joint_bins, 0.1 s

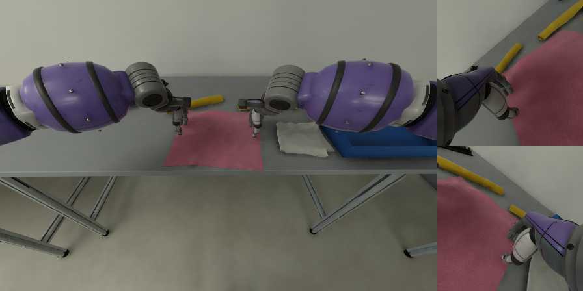R joints 121 41 -95 103 53 -70 71, 599 -120 897, 2 0 -100, 100 -1 2, 36, tips 15 22 124, 21 72 125, 4 72 125, -13 73 122. L joints 117 42 -90 100 54 -67 61, 611 128 896, 1 0 -100, -100 8 -1, 36, tips 15 -21 124, 21 -72 125, 4 -73 125, -13 -73 121. Torso joints 358. Base. Head 0 46. Camera 187 0 1239, 70 0 -72, 0 -100 0

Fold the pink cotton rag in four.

128 128 126 128 127 129 129 95 128 128 128 128 128 128 128 128 128 128 128 128 127 128 128 127 127 129 128 96 128 128 128 128 128 128 128 128 128 128 128 128 128 128 128 128 128 128
